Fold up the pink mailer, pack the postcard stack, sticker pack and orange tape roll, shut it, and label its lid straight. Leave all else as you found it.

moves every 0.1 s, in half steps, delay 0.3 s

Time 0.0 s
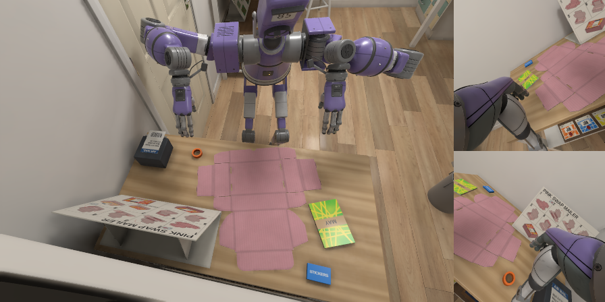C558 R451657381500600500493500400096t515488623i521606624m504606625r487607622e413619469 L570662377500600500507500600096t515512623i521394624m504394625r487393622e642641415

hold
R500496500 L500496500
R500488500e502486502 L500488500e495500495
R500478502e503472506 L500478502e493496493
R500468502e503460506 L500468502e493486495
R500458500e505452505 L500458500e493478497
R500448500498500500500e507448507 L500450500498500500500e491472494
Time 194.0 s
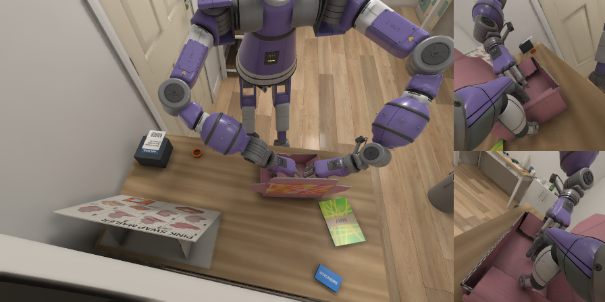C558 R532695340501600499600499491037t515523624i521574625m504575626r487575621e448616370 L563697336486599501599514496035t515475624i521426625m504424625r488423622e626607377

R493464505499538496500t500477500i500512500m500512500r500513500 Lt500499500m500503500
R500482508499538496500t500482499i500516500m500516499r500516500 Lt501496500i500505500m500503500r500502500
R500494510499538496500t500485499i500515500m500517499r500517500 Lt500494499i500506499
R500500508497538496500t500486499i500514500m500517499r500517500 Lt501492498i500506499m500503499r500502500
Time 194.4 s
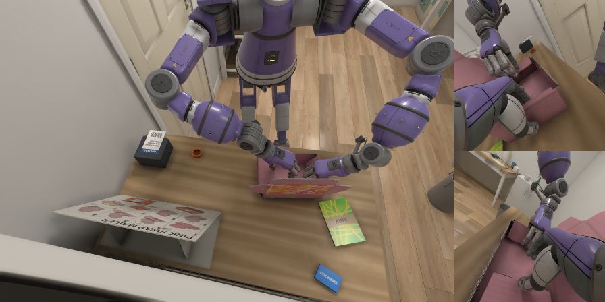C558 R530682340505600497594494467057t515509625i521581625m504582626r487583622e440609373 L563698336486599501599514496035t515475623i521426625m504425625r488424622e626607377

R500500508497540496500t500489499i500511499m500514500r500510500 Lt501491498i500507499m500504499r500502499
R500500508497540496500t500493499r500507500 Lt501490498r500502499
R499500506496538499500i500505499e502536512 Lt501490498i499508499r500502500
R500500508496538499500 Lt501488498i499508499m500504500
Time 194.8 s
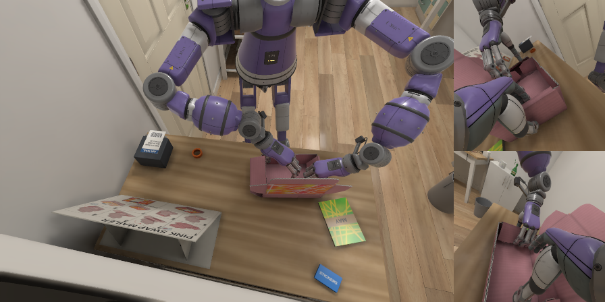C558 R530681342506600494583492446093t515492624i521599625m504601625r487602622e437615377 L563698336487599501599513496032t515474623i521428625m504426625r488426622e626607377

R501498508498538498500r500501500 Lt501487497i499509498
R501498508497538496500 Lt501486496i500510498m500505499r500502500
R501500508498538498500 Lt501484496i500512498m500506499r500503499
R500500508498538498500 Lt501484495i500512497
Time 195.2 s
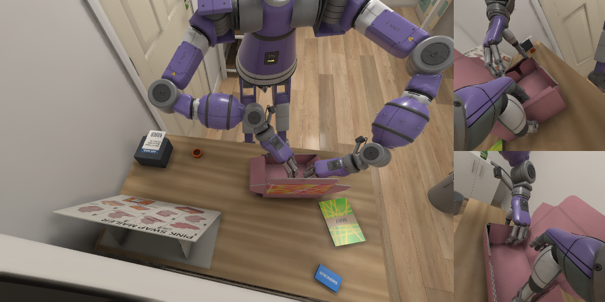C558 R530680343506599490562488422096t515488623i521606624m504607625r487607622e438625380 L563698336487599501599513496029t515472624i521429625m504428625r488428622e626607377

R501500508498538498500e529528501 Lt501482495i500512497m500506499
R501500508496538499500e532528498 Lt501481494i499513497m500507498
R501500508496538499500e536528497 Lt501480494i499513497
R502500510498538498500 Lt502478493i499514496m500507498
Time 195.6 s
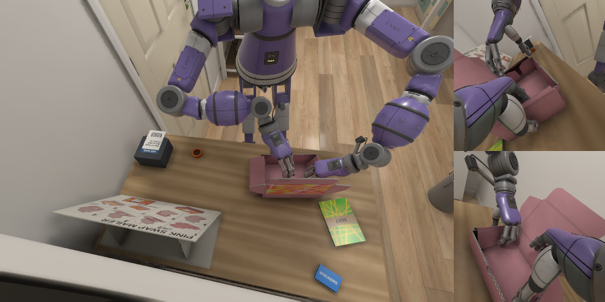C558 R530680345504599487537486408096t515488623i521606624m504607625r487607622e443632381 L563698336487599501599513496027t515472624i521430625m504429625r488430621e626607377

R501498508498538498500
R500500508498538498500 Lt502477492i500515496m500508498r500502500
R500500508498536498500 Lt502476491i500516495m500508497
R501500506498522500500
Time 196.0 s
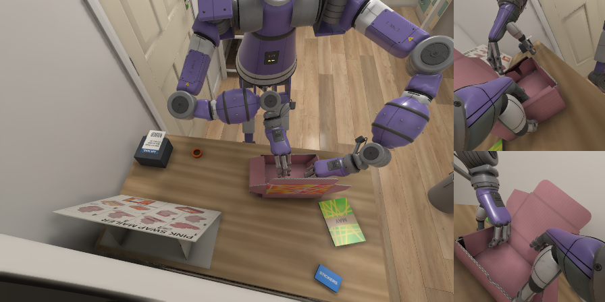C558 R530679346502599484511484402096t515488623i521606624m504607625r487607622e450638381 L563698336487599501599513496026t515471624i521431625m504430625r488430621e626607377

Lt502474490i499517495m500509497r500502500
R500502498500502500500
Lt503473489i499518495r500503500
R500500500 Lt503472489m501509497
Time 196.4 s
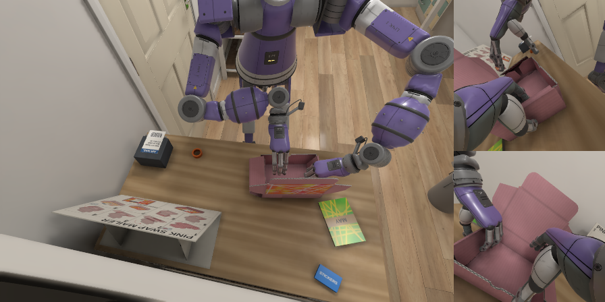C558 R530679347500598482494482402096t515488623i521606624m504607625r487607622e456642382 L563698336487599501599513496025t515470623i521431625m504430625r487431621e626607377

Lt503471489i500520494m501510497r500504499
hold
hold
L500500502
hold
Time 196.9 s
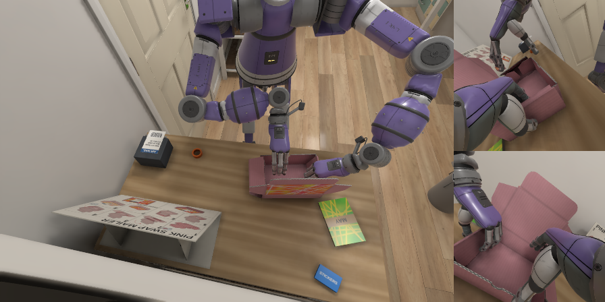C558 R530679347500598482493482402096t515488623i521606624m504607625r487607622e456642382 L563698336486599501599514496024t515470623i521431625m504430625r487431621e626607377

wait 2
Rm500499500
Ri498500500m500485500r500491501
Ri496500499m500453485r500461496
Ri495500499m501445465r502437470
Rm502459454r503447450
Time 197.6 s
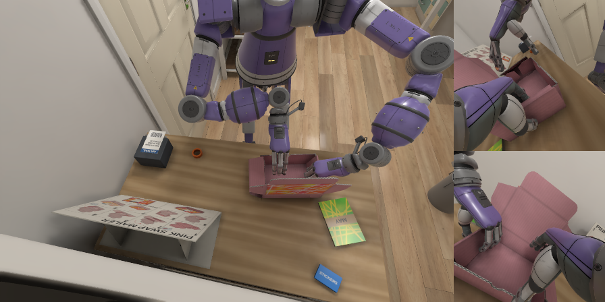C558 R530679347500598482493482402096t515488623i521606624m504606625r487607622e456642382 L563698336487599501599513496024t515470624i521431625m504431625r487431621e626607377

Rm502483465r503475454
Rm501495483r501496474
hold
Rr500500496 Lt501472488m500510496
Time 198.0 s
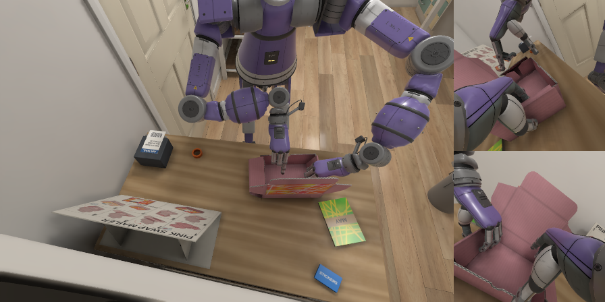C558 R530679347500598482493482402072t515488623i516602625m505546585r490541583e456642382 L563698336487599501599513496024t515470624i521431625m504431625r487431621e626607377

Rr500500498
hold
hold
hold
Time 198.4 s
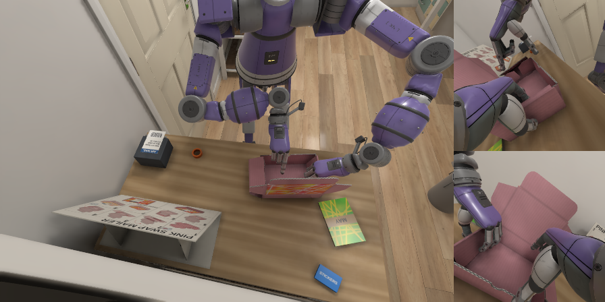C558 R530679347500598482493482402070t515488623i516602625m506544575r490540566e456642382 L563698336487599501599513496024t515470623i521431625m504431625r487431621e626607377

hold
R512498498494486503500t500510501i499496500
R522494496489470504500t500516501i499490500e492482487
R526492497487462505500t500515499i499490500e487476486
R526492497487464505500t500512492i500494498
R528492499487464505500t501513484i500493490
R528494499487462505500t501510485i501489482
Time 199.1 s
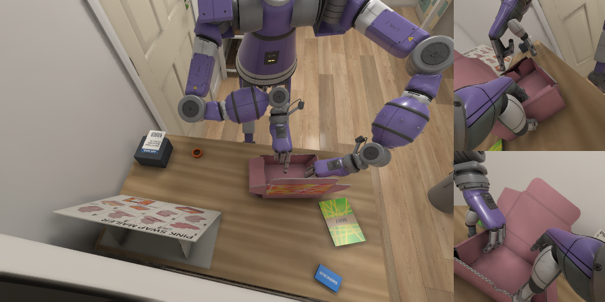C558 R532679347500598478504478402058t515497624i515596627m506544575r490540566e455641381 L563698336487599501599514496024t515470623i521431625m504431625r487431621e626607377

R526492499487462505500t500510490i501490484
R526492499487464505500t500504496i502491491e488476490
R527494501489464504500t500504499i500496498
R525494501489464504500t500501500i500499500
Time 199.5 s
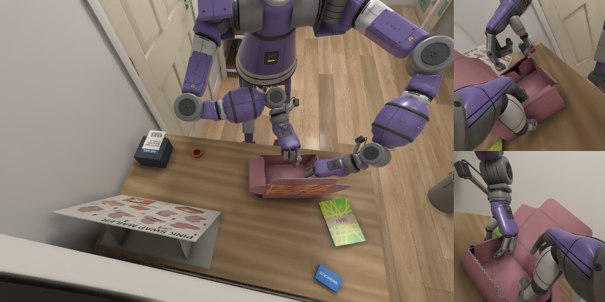C558 R539677346504595468533469411032t516515609i515580612m506544575r490540566e452636379 L563698336487599501599513496024t515470623i521431625m504431625r487431621e626607377

R525494501487464505500t500504499i500497499m500500499r500500499
R525494501487464505500t500501500i500498500
R525494501487462505500t500501499i500497499e490472488
R523494502489464504500t501505499i501493498m500500497r500501498
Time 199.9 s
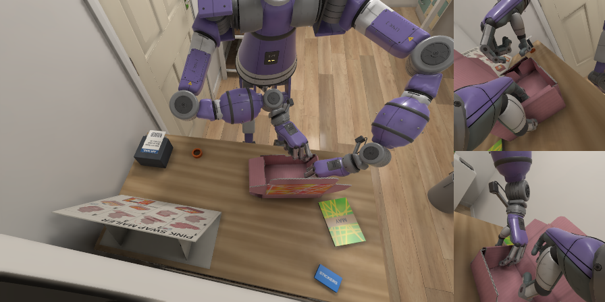C558 R545675346510592461556463426025t516520607i516575608m506544575r490540566e450631377 L563698336487599501599513496024t515470623i521431625m504431625r487431621e626607377

R525494501487462505500t500499500i500499500m500500501r500500501
R525494501487462505500t500499501i499502501m500500501r500500501
R523494504487464505500i499504502
R521494502489464504500
